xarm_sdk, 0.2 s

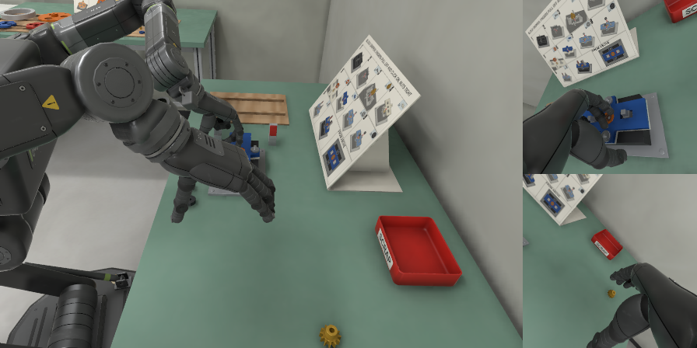R 420 -348 225, 0 0 -100, 100 0 0, 96, tips 15 -12 123, 21 106 124, 4 106 125, -13 107 122, -28 104 102. L 470 -13 107, 0 0 -100, -98 -19 0, 48, tips 15 -11 126, 22 -85 127, 5 -63 118, -10 -40 66, -22 -39 59. Base. Camera 378 -688 557, 22 76 -62, 97 -24 4
right.set_servo_cartesian([419.8, -347.5, 224.6, 179.9, -0.1, 90.0])
right.set_gripper_position(850)
right.move_thumb(14.9, -12.0, 123.1)
right.move_index(21.1, 105.6, 124.2)
right.move_middle(3.9, 106.3, 125.3)
right.move_ring(-12.5, 106.7, 121.6)
right.move_little(-28.2, 104.4, 102.2)
left.set_servo_cartesian([470.1, -12.9, 106.8, -179.8, -0.1, -78.9])
left.set_gripper_position(428)
left.move_thumb(14.8, -10.9, 125.5)
left.move_index(22.0, -85.2, 127.0)
left.move_middle(5.2, -63.4, 118.3)
left.move_ring(-9.9, -40.2, 65.9)
left.move_little(-21.5, -39.5, 59.2)
base.move(0.0, 0.0, 0.0)

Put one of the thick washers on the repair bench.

right.set_servo_cartesian([419.6, -347.6, 224.6, 180.0, -0.1, 90.0])
left.set_servo_cartesian([469.8, -13.1, 106.9, -179.7, -0.1, -78.7])
left.set_gripper_position(612)
left.move_thumb(14.8, 12.1, 123.5)
left.move_index(15.0, -105.2, 124.0)
left.move_middle(6.2, -43.4, 79.3)
left.move_ring(-9.9, -40.2, 66.1)
left.move_little(-21.3, -39.5, 59.2)
base.move(0.1, -0.2, 0.0)
